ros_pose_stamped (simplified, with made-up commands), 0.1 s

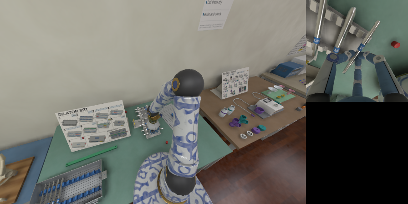R 397 -18 54, 0 0 -100, -100 -1 0, 5, tips 0 -15 147, 6 6 144, -5 6 144. Base. Camera 17 123 768, 67 -25 -70, -34 -94 0
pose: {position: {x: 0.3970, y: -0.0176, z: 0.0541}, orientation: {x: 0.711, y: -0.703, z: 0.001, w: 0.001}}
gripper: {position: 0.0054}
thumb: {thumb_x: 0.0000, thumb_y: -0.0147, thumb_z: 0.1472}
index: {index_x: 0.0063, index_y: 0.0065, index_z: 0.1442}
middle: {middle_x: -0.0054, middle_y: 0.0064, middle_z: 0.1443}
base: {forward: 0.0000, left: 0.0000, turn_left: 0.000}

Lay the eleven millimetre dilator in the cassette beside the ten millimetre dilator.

pose: {position: {x: 0.3935, y: -0.0013, z: 0.0919}, orientation: {x: 0.696, y: -0.718, z: -0.001, w: -0.003}}
gripper: {position: 0.0000}
thumb: {thumb_x: 0.0000, thumb_y: 0.0010, thumb_z: 0.1385}
index: {index_x: -0.0052, index_y: -0.0024, index_z: 0.1365}
middle: {middle_x: 0.0068, middle_y: -0.0038, middle_z: 0.1349}
